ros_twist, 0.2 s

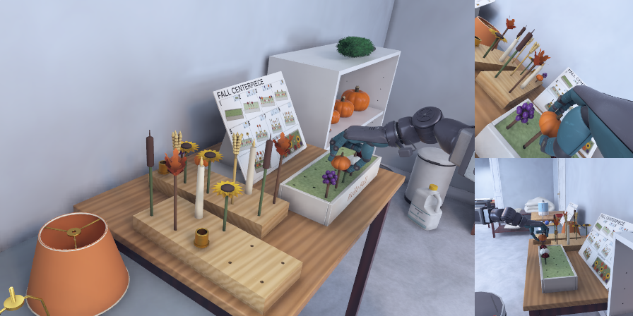R 495 -456 154, 35 -16 -92, 90 -22 38, 41, tips 15 17 122, 24 73 123, 6 73 123, -8 30 71, -17 31 64. Base. Camera 619 522 579, 14 -89 -42, -98 -19 9

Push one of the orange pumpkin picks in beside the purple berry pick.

twist: {linear: {x: 0.016, y: -0.014, z: -0.036}, angular: {x: 0.00, y: 0.00, z: 0.00}}
gripper: {position: 0.026}
thumb: {thumb_x: 0.000, thumb_y: 0.000, thumb_z: 0.000}
index: {index_x: 0.000, index_y: 0.000, index_z: 0.000}
middle: {middle_x: 0.000, middle_y: 0.000, middle_z: 0.000}
ring: {ring_x: 0.000, ring_y: 0.000, ring_z: 0.000}
little: {little_x: 0.000, little_y: 0.000, little_z: 0.000}
cmd_vel: {linear: {x: 0.000, y: 0.000}, angular: {z: 0.00}}
